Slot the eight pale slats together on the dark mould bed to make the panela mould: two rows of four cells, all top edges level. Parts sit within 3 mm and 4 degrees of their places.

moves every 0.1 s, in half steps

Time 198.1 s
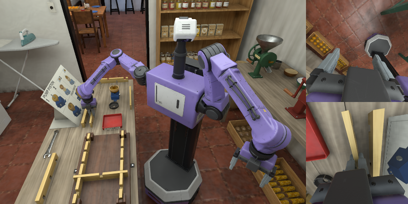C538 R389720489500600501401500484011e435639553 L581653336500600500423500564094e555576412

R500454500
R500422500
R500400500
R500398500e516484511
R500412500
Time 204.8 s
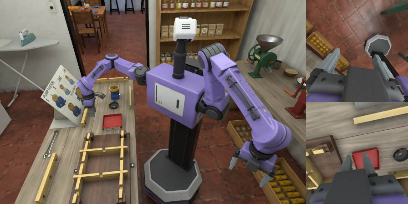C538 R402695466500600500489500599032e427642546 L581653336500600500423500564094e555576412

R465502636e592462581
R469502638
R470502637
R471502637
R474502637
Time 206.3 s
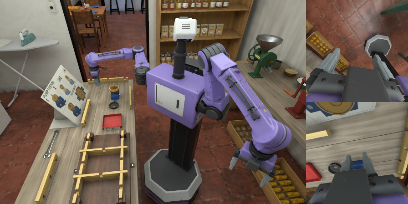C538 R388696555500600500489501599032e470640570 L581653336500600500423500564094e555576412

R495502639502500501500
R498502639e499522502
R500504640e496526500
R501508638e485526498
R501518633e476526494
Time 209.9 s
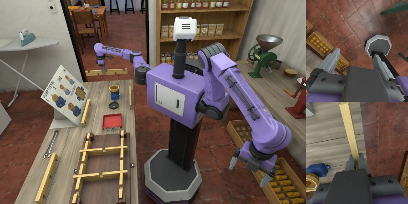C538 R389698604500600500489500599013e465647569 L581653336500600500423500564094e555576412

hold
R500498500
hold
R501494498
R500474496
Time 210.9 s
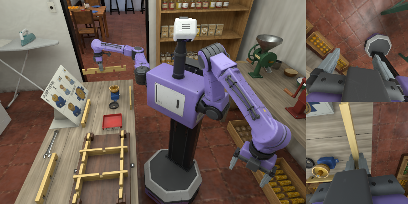C538 R388686590499600501478499598013e469640570 L581653336500600500423500564094e555576412

R499480362498472499500e520486502
R498488359498472499500e509488500
R501492359498472499500e503486499
R505496356498470499500e492490498
R506498357498470499500e488494498
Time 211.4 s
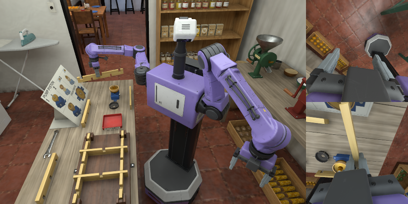C538 R388683560499600501458499591013e471638570 L581653336500600500423500564094e555576412

R507500355498470499500
R508502358498470499500
R511504357498472499500
R514506356498472499500
R515506357498472499500
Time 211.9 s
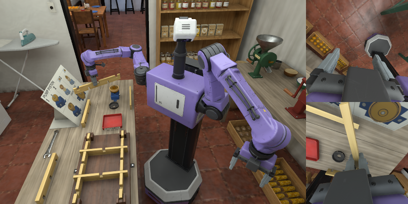C538 R390684530500600500440500580013e465636568 L581653336500600500423500564094e555576412

R517510358498470499500
R519510359500470500500
R521510360500470500500
R523510360500472500500
R525510361498472499500
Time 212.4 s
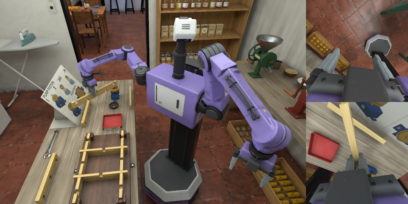C538 R393686503500600501426499567013e451636563 L581653336500600500423500564094e555576412

R527510362498472499500
R529508363498472499500
R530508363499474502500
R533508363499474502500
R536508362499474502500
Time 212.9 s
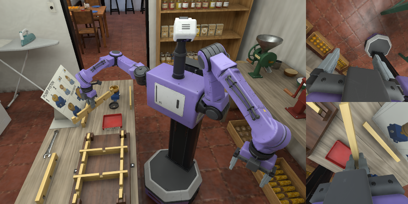C538 R400689471500600501413499549013e431640551 L581653336500600500423500564094e555576412

R539508364498472499500
R539508364498474499500
R541508365498474499500
R543510366499474502500
R546510368499474502500
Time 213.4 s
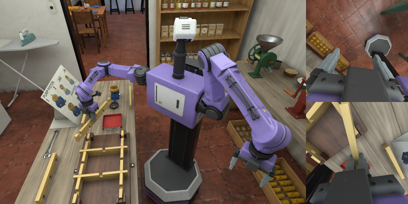C538 R408691442500600500405500531013e414648527 L581653336500600500423500564094e555576412

R546512368499474502500
R549512367498474499500e474526366
R549512367498474499500e486528361
R551514368497474501500e496524367
R552514369499474502500e508524367
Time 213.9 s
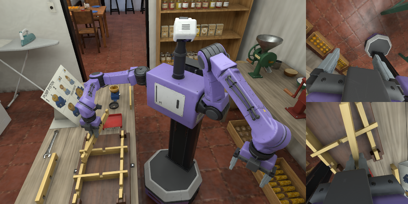C538 R417693416501600500401501514013e409653498 L581653336500600500423500564094e555576412

R552514371499472502500
R553514372499474502500
R551514375497474501500e538514375
R546512384497476501500e544516389
R537510404497482501500
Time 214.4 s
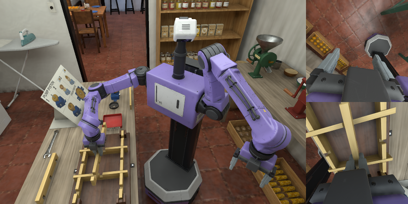C538 R428697389500600500400500495013e415656471 L581654336500600500423500564094e555576412

R528508429499488502500
R516504459
hold
R499500497498498499500
R497500501
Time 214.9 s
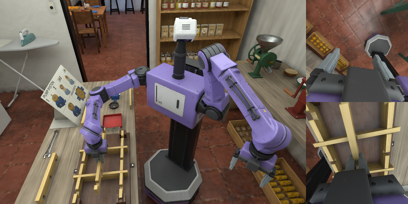C538 R432698380500600500401500489013e419657462 L581653336500600500423500564094e555576412

hold
hold
R497520501502502501500
R496538503e503522502
R496550503e505530503
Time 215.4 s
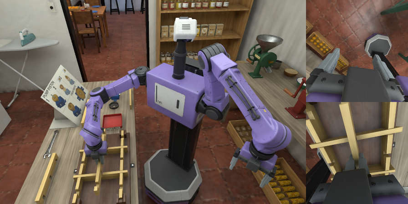C538 R432702380500600500401500489013e419658462 L581653336500600500423500564094e555576412

R499546502e504530505
R499538502e504526505
R501534503e503520502
R502534501
R500536500
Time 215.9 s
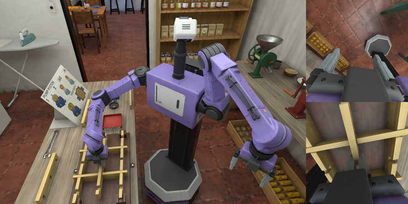C538 R432710380500600500401500489014e420664463 L581653336500600500423500564094e555576412

R500526500
hold
hold
hold
hold
R500502500500500500518
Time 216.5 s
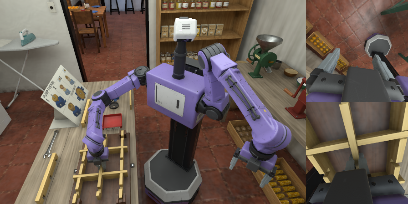C538 R432712380500600500401500490013e421665463 L581654336500600500423500564094e555576412

hold
hold
hold
R500496500
R500476500
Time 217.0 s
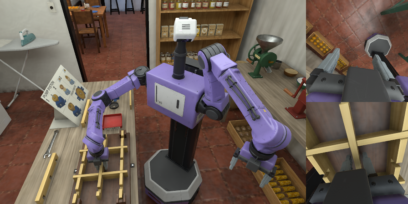C538 R432712380500600500401500490031e421665463 L581653336500600500423500564094e555576412

R499450502e495478497
R495422509e487460502
R490408522e481454514
R474414554e467454543
R461434586500500500504e457464577
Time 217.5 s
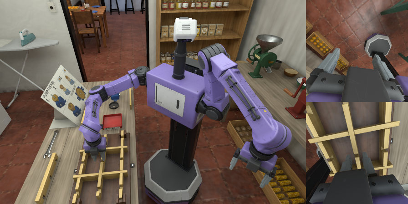C538 R430698383500600500401500489031e417658465 L581654336500600500423500564094e555576412

R448464613e454482607
R444486625e461496620
R442500628e469500629
R444504629503500499500e479498632
R444504629e489494631
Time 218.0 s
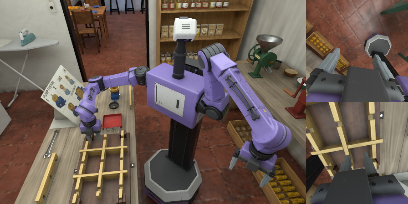C538 R418694411499600499401499489035e410656490 L581653336500600500423500564094e555576412

R444506629e499490630
R442506628e509488628
R442506628e518480632
R441506630e528472630
R441506630e538468624
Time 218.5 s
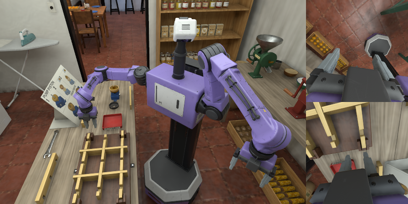C538 R407695435499600499401499489035e412652518 L581653336500600500423500564094e555576412

R444506629
R444506629
R442504628
R442504628
R443504626
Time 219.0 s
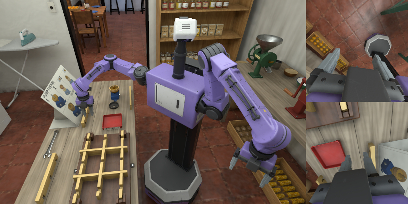C538 R395696463500600500401500489035e423643542 L581653336500600500423500564094e555576412

R445504627
R443504626
R443504626
R443506626
R444510625
